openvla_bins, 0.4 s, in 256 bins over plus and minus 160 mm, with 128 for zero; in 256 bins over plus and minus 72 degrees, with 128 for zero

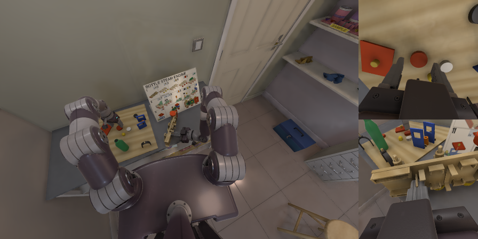R -43 104 839, -87 1 49, 27 -82 50, 4. L -462 41 887, 1 53 85, 100 6 -5, 62. Base. Camera 836, 0 -52 -85

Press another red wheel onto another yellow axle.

128 128 128 128 128 128 0 129 129 128 128 128 128 168 128 128 128
